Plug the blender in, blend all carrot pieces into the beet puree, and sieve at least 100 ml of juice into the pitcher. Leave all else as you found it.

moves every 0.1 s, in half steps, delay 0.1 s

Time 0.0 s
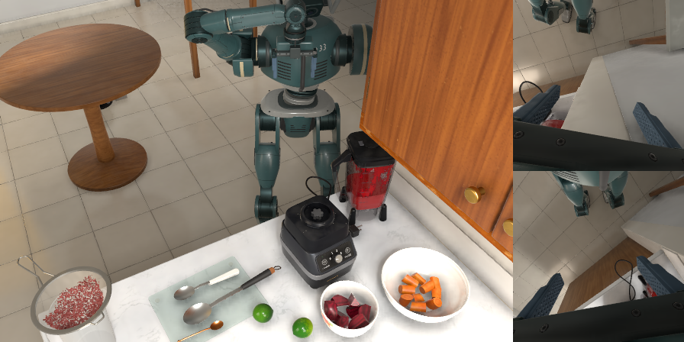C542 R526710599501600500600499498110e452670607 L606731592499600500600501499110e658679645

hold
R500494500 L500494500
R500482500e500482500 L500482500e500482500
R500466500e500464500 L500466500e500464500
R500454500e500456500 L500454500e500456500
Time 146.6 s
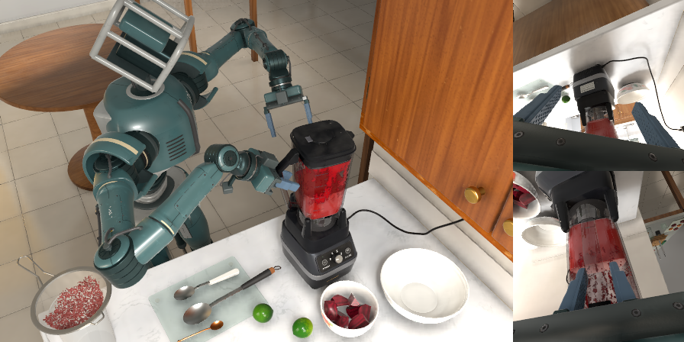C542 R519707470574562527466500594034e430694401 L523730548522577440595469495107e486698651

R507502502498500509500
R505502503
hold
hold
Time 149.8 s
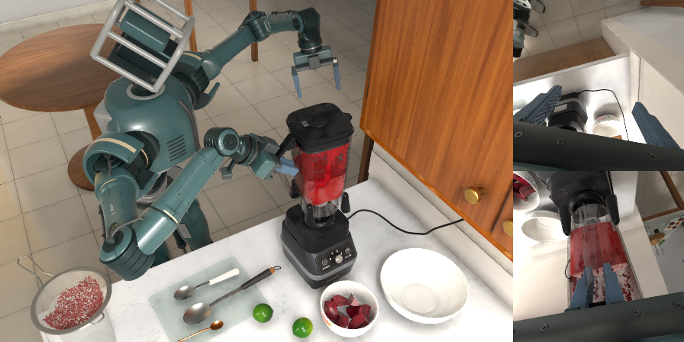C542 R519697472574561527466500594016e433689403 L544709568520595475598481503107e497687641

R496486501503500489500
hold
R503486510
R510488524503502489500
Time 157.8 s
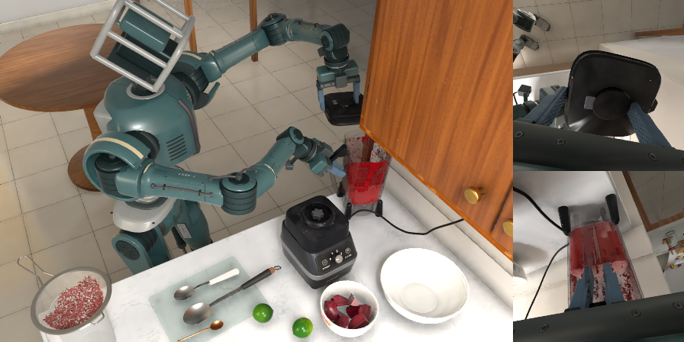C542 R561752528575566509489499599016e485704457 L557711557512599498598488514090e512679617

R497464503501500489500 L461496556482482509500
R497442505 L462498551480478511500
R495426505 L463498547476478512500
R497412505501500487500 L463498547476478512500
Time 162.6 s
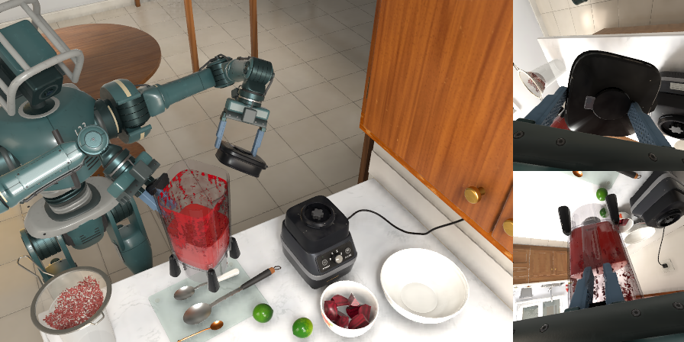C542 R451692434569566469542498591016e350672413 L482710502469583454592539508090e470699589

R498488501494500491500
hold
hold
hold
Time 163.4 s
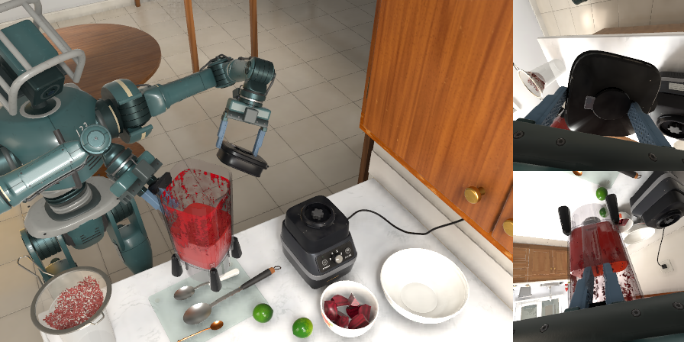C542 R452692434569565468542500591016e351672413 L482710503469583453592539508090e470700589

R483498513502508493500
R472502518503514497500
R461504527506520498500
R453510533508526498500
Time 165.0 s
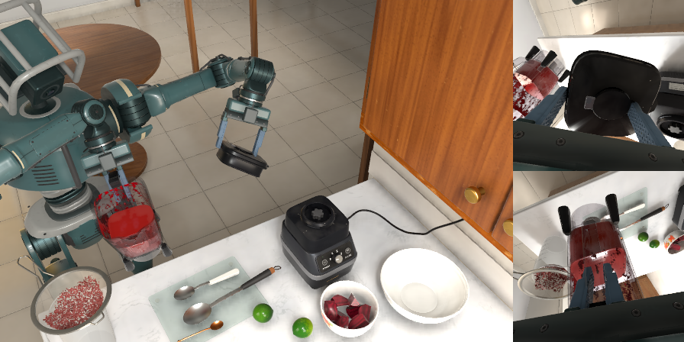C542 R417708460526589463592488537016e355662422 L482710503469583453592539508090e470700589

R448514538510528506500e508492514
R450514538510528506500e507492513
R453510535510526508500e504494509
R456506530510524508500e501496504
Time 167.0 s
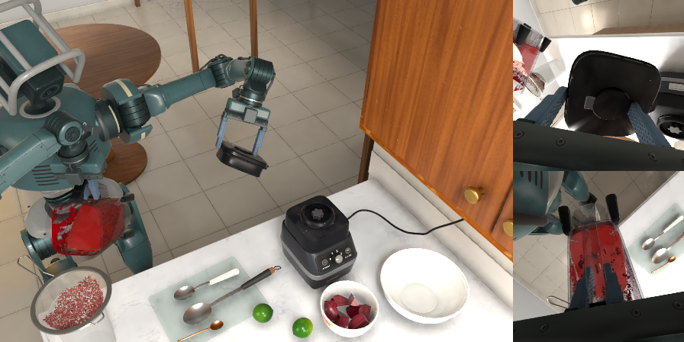C542 R395710464502600506600499495016e342671409 L482710503469583453592539508090e470700589

R498490501500500500500
R498492501501500502500
hold
hold
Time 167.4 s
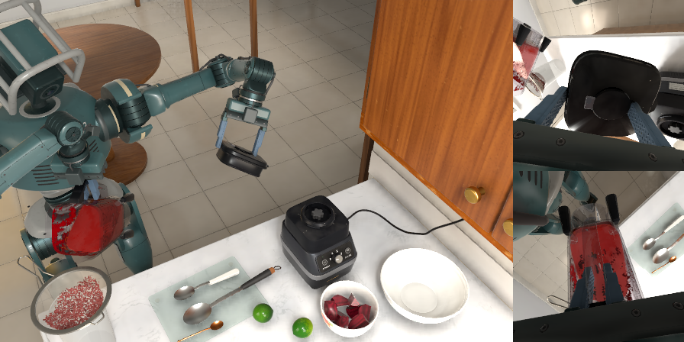C542 R396710464501600506600500495016e343671409 L482710503469583453592539508090e470699589

hold
hold
hold
hold
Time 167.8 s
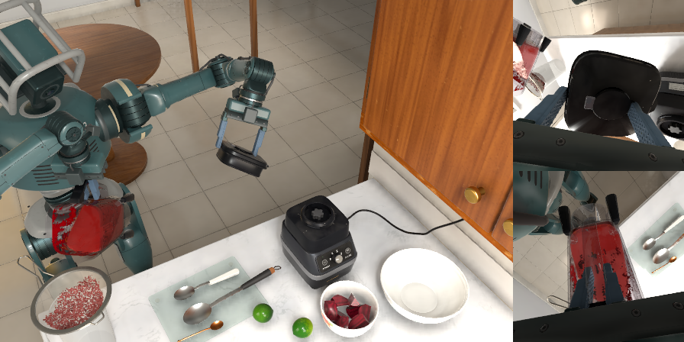C542 R396710464501600506600499495016e343671409 L482710503469583453592539508090e470699589

hold
hold
hold
hold
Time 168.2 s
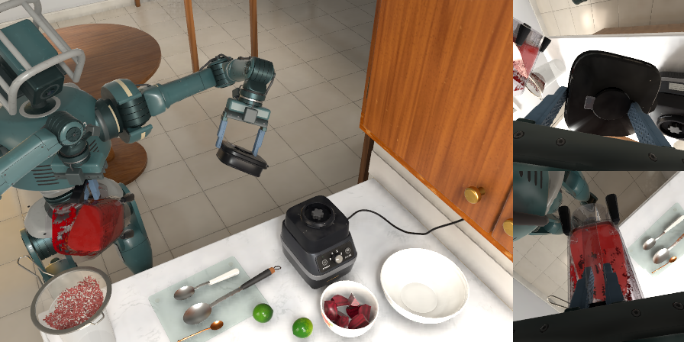C542 R396710464501600506600499495016e343671409 L482710503469583453592539508090e470699589

hold
hold
hold
hold
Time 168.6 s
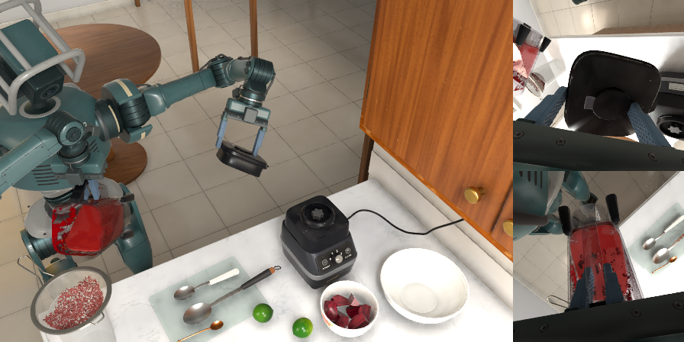C542 R396710464501600506600500495016e343671409 L482710503469583453592539508090e470699589

hold
hold
hold
R499484496504500501500
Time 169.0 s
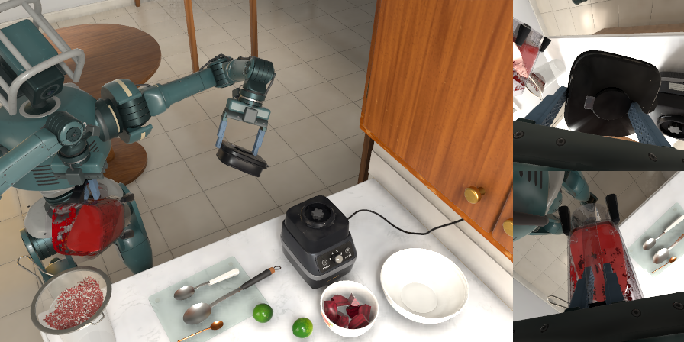C542 R396710464501600506600500495016e343671409 L482710503469583453592539508090e470699589

R497478490510500499500
R496476485514500498500
R496476485514500498500e476510488
R496474485515500500500e477506490
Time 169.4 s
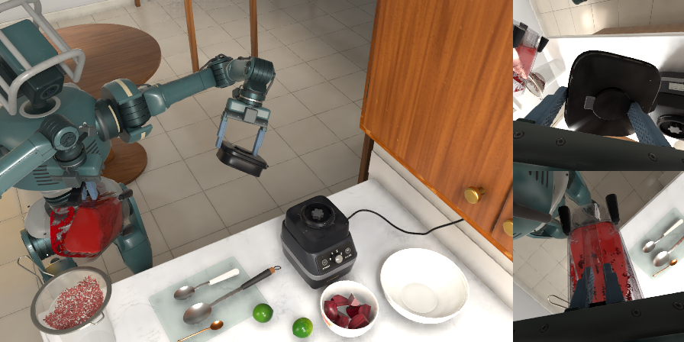C542 R395708462501599515600500495016e340673407 L482710503469583453592539508090e470699589

R498474486513500501500e481506491
R499478488510500499500e485508491
R500482492508502498500e488504495
R498484494506502500500e491502496
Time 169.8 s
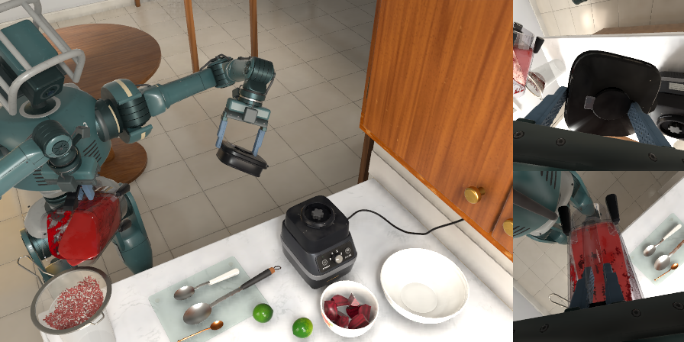C542 R395705459502597523600500495016e336676405 L482710503469583453592539508090e470700589

R497484497506500500500e495502497
R499486496e495504497
R499486496504500499500e495502497
R499486496506500500500e493502498
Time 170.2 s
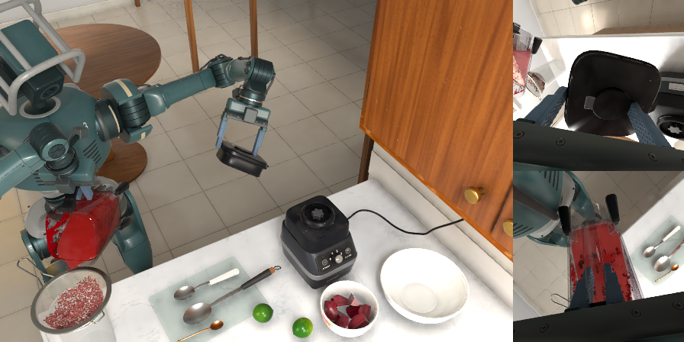C542 R395703458502596527600500494016e335677404 L482710503469583453592539508090e470700589

R499484496506500500500e493500498
R498486494504500501500e495502497
R499486496504500499500e495502497
R499486496506500498500e493502498
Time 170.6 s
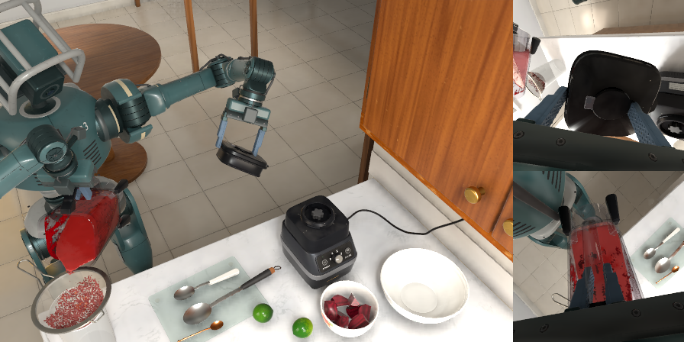C542 R395702457502595530600500494016e334678404 L482710503469583453592539508090e470699589

R499486496506500500500e493500498
R499486496506500500500e496500499
R499486496e496500499
R499484496504500499500e496500499
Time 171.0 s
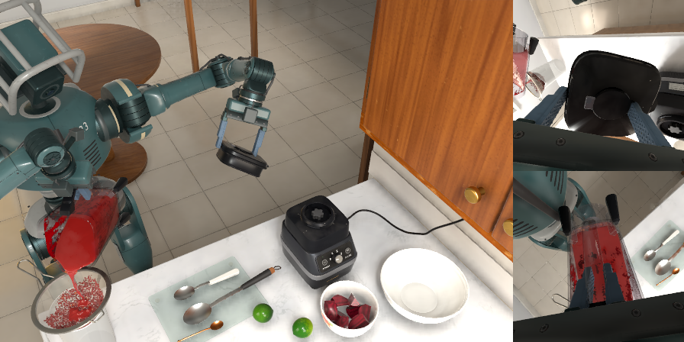C542 R395701456502594534600500494016e333678403 L482710503469583453592539508090e470699589

R499484496506500500500e495502497
R499486496506500500500e495504497
R498488494506500500500e495504497
R498486494506500500500e493502498
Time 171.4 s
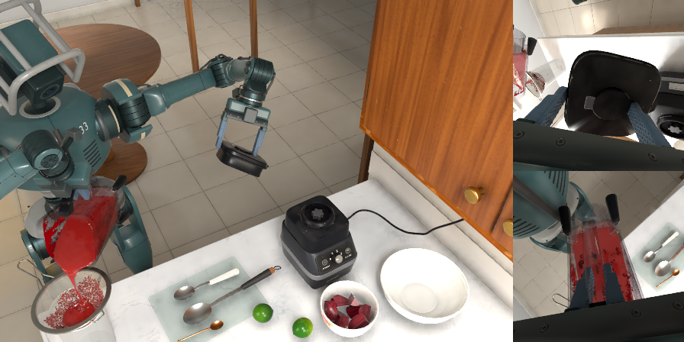C542 R394700455502593536600500495016e332679403 L482710503469583453592539508090e470699589

R499484496506500498500
R499486496506500498500
R499486496506500500500
R499486496506500500500
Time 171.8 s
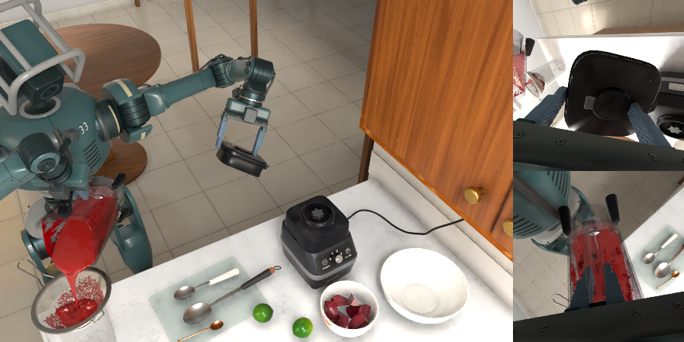C542 R394699453502592540600500494016e331680402 L482710503469583453592539508090e470699589

R499486496
R499488496506500498500
R499486496506500500500
R498486494506500500500
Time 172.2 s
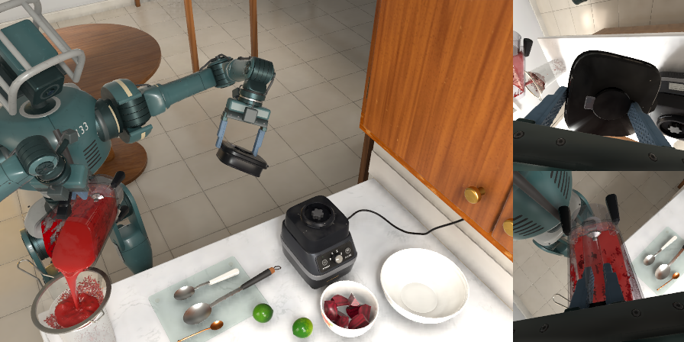C542 R394698453503590543600500495016e331681402 L482710503469583453592539508090e470699589

R499488496
R499490498504500499500
hold
hold
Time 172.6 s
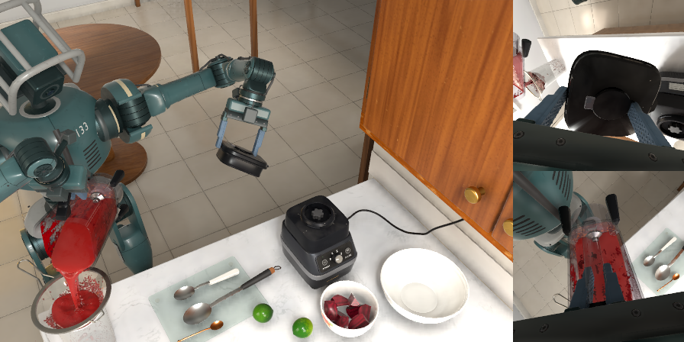C542 R394697452503590544600499495016e331681402 L482710503469583453592539508090e470699589

hold
hold
hold
hold
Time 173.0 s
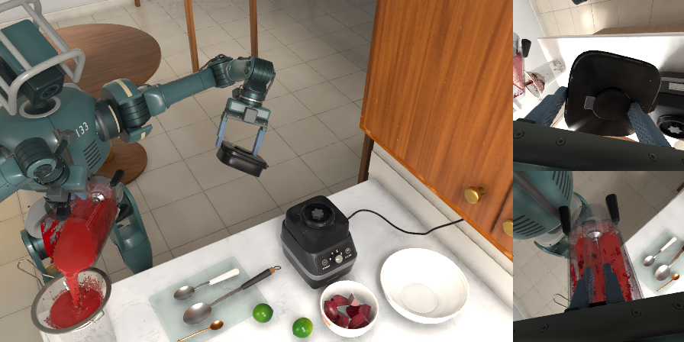C542 R394697452503590544600499495016e330681402 L482710503469583453592539508090e470699589

hold
hold
hold
hold
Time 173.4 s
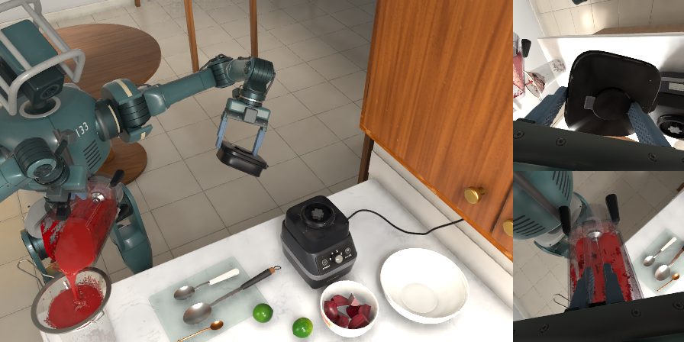C542 R394697452503590544600499495016e330681402 L482710503469583453592539508090e470699589

hold
hold
hold
hold
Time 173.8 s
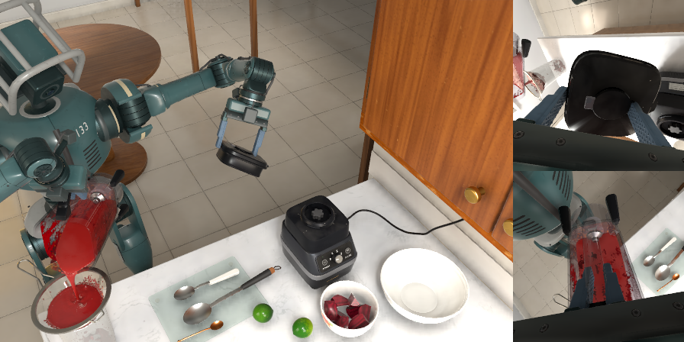C542 R394697452503590544600499495016e330681402 L482710503469583453592539508090e470699589

hold
hold
hold
hold
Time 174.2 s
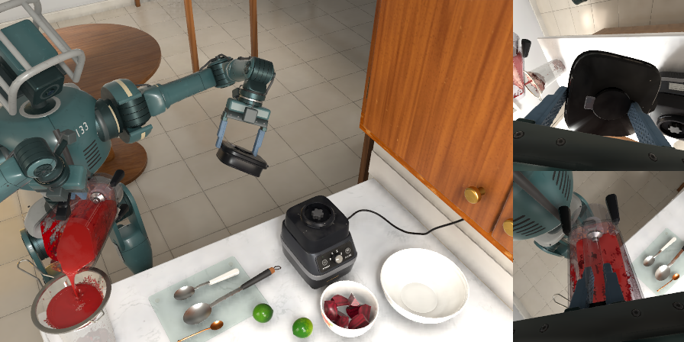C542 R394697452503590544600499495016e330681402 L482710503469583453592539508090e470699589

hold
hold
hold
hold
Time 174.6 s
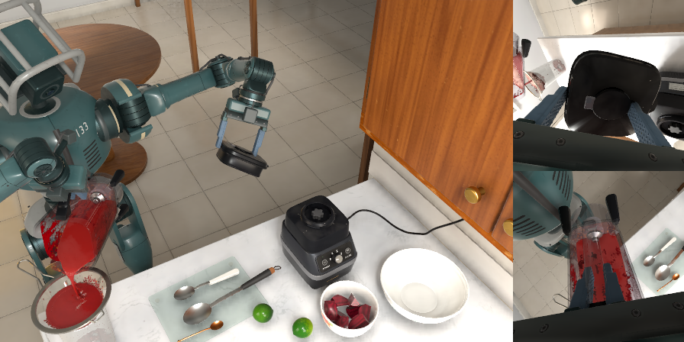C542 R394697452503590544600499495016e330681402 L482710503469583453592539508090e470699589

hold
hold
hold
hold
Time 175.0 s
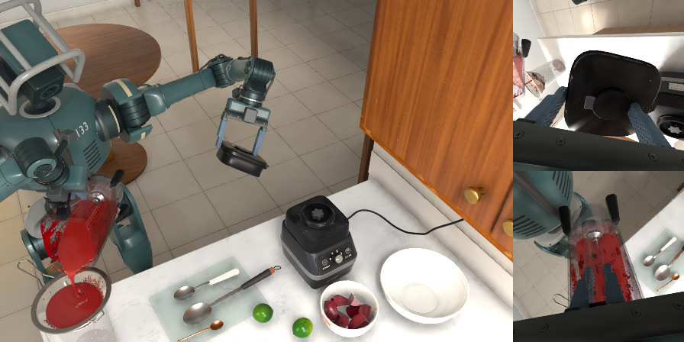C542 R394697452503590544600499495016e330681402 L482710503469583453592539508090e470699589

hold
hold
hold
hold
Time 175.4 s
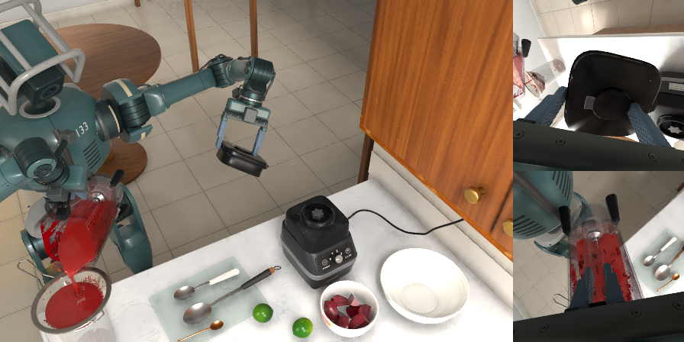C542 R394697452503590544600499495016e330681402 L482710503469583453592539508090e470699589

hold
hold
hold
hold
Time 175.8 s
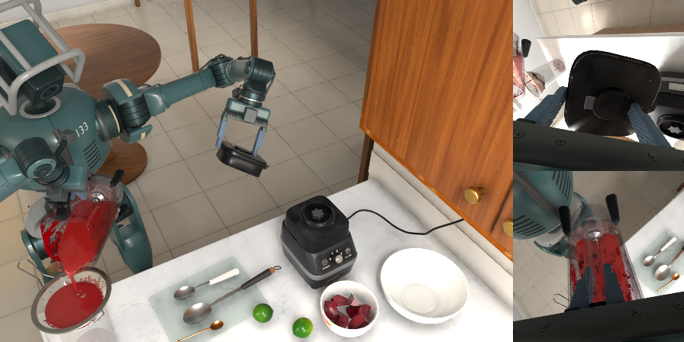C542 R394697452503590544600499495016e330681402 L482710503469583453592539508090e470699589

hold
hold
hold
hold
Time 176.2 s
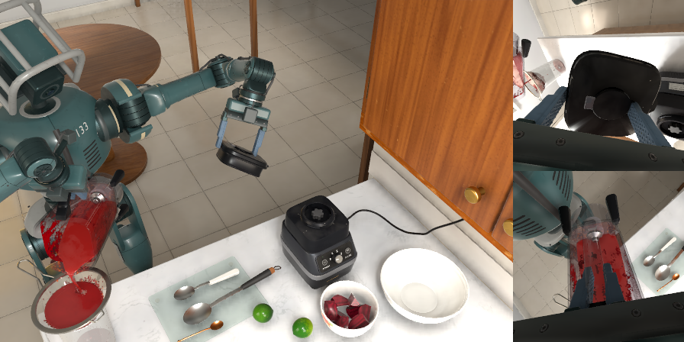C542 R394697452503590544600499495016e330681402 L482710503469583453592539508090e470699589

hold
hold
hold
hold
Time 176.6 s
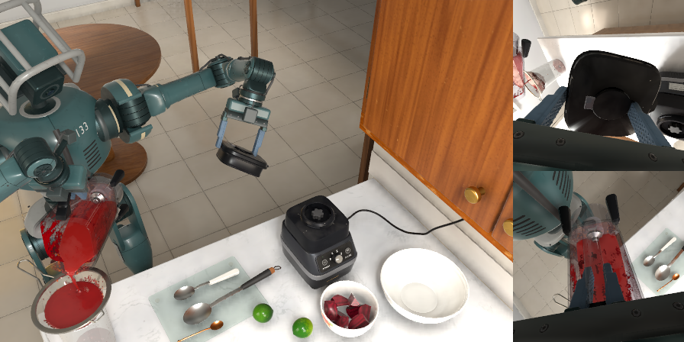C542 R394697452503590544600499495016e330681402 L482710503469583453592539508090e470699589

hold
hold
hold
hold
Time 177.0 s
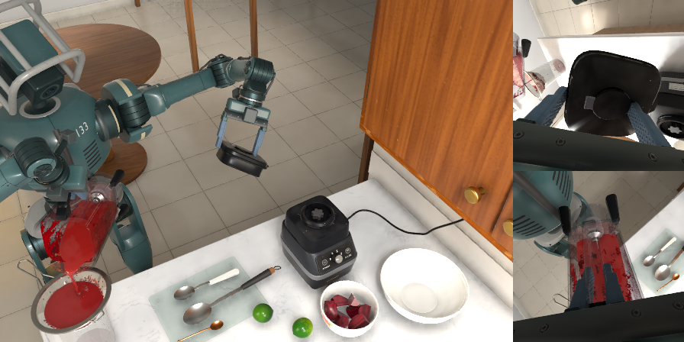C542 R394697452503590544600499495016e330681402 L482710503469583453592539508090e470699589

hold
hold
hold
R498492499504500501500
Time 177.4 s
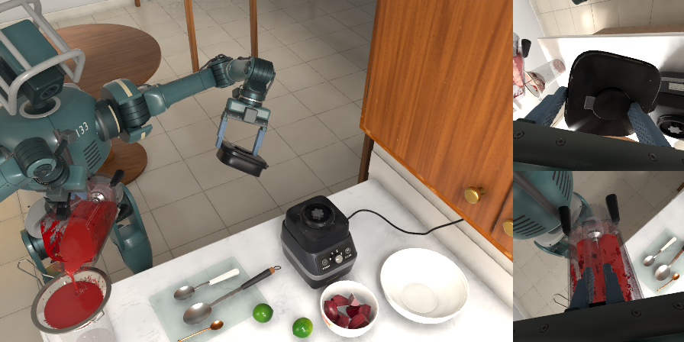C542 R394697452503590544600499495016e330681402 L482710503469583453592539508090e470699589

R499490496
R498490494506502500500
R498490494
R498490494506500498500
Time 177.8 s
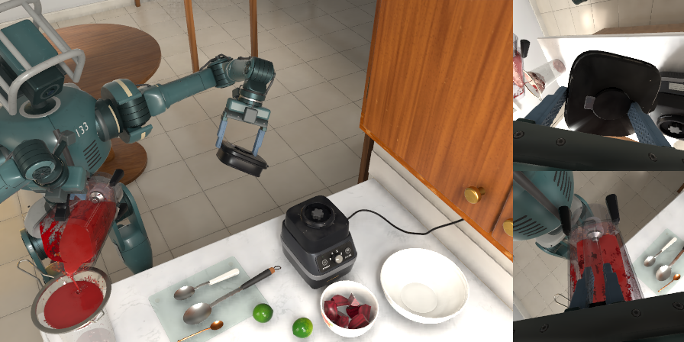C542 R394696451503589546600500494016e330682402 L482710503469583453592539508090e470699589

R499488496
R499490496506500500500
R499490496
R500490494
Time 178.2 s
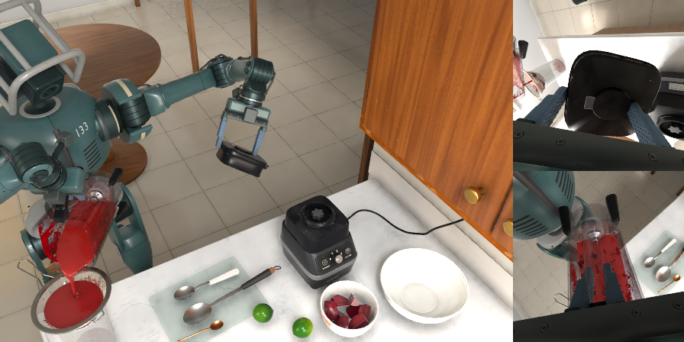C542 R394695450503587548600500494016e330682402 L482710503469583453592539508090e470699589

R500488494506500498500
R499490496
R499492496506500500500
hold
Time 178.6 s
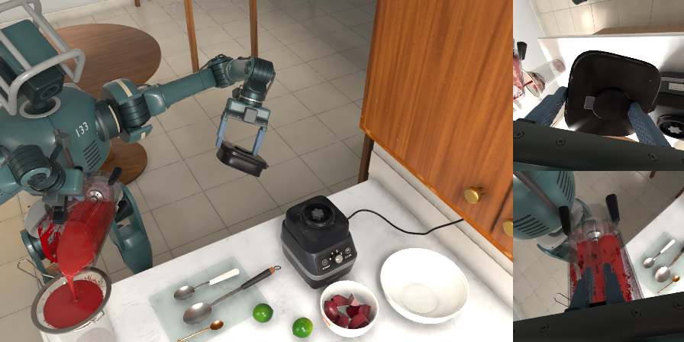C542 R394694448503587550600500494016e329683401 L482710503469583453592539508090e470699589

R498492501
hold
hold
hold
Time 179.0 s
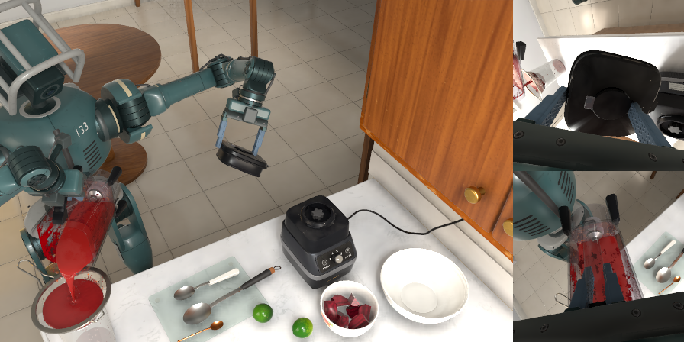C542 R394694448503586551600500494016e329683401 L482710503469583453592539508090e470699589

hold
hold
R500494500
hold
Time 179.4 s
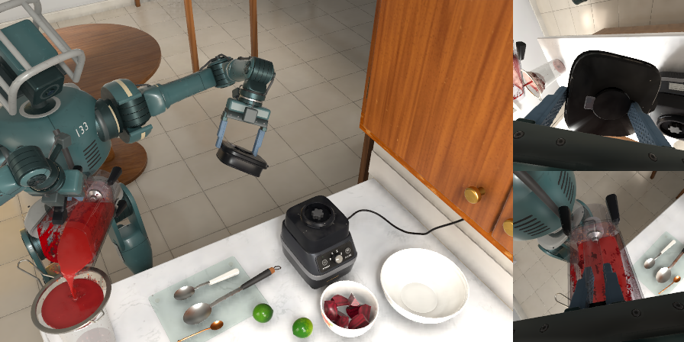C542 R394694448503586551600500494016e329683401 L482710503469583453592539508090e470699589

hold
hold
hold
hold
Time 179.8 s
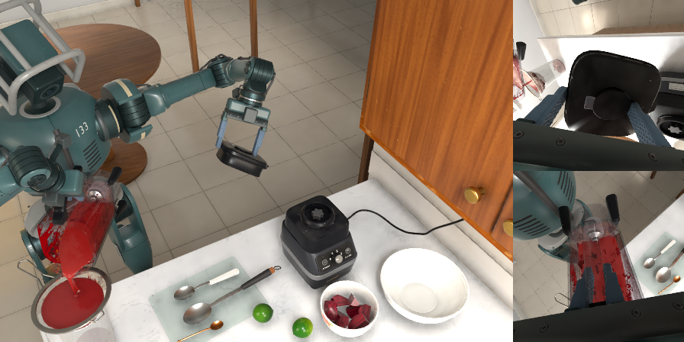C542 R394694448503586551600500494016e329683401 L482710503469583453592539508090e470699589

hold
hold
hold
hold
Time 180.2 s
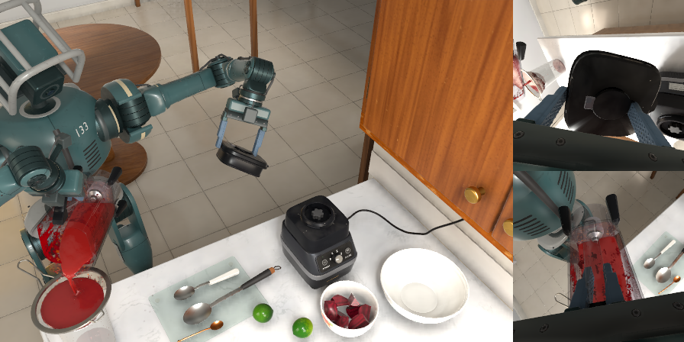C542 R394694448503586551600500494016e329683401 L482710503469583453592539508090e470699589

hold
hold
hold
hold
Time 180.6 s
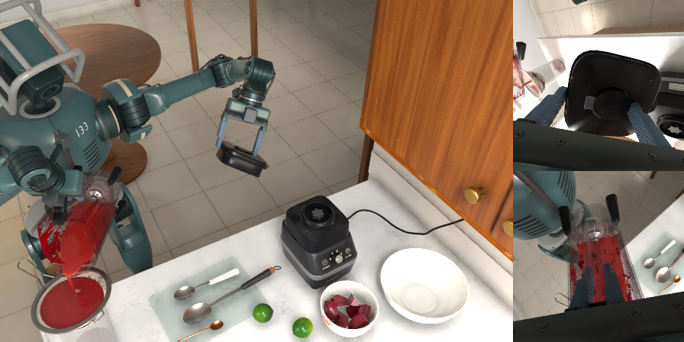C542 R394694448503586551600500494016e329683401 L482710503469583453592539508090e470699589

hold
hold
R499492498
R498492494504500499500
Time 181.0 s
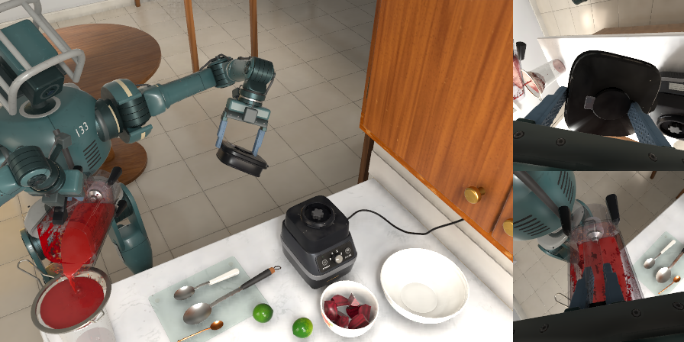C542 R394694448503586551600500494016e329683401 L482710503469583453592539508090e470699589

R498490494506500498500
R498490494506500500500
R498490494506500500500
R498492494
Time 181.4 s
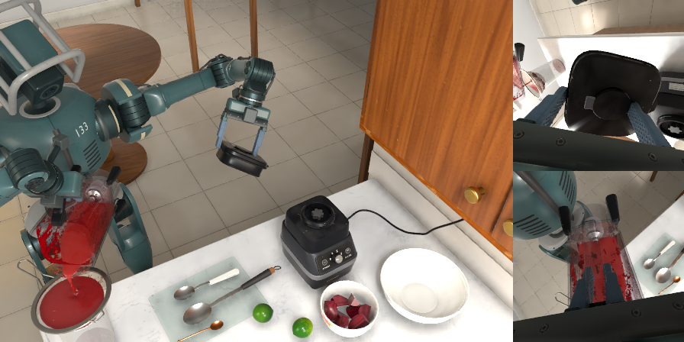C542 R394693447503585553600500495016e329683401 L482710503469583453592539508090e470699589

hold
hold
R500494500
hold
